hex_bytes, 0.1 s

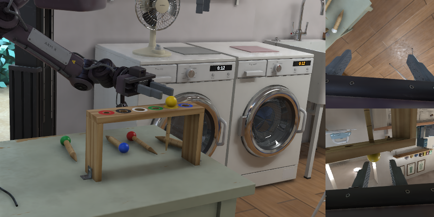R 21 299 1255, 79 8 -61, 61 -2 79, 37. L 135 97 1604, 0 100 0, 26 0 97, 110. Camera 1267, 2 26 96, 100 -6 0

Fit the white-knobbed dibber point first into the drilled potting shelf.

80D87B77781C8DE802A1C800800800800800800000
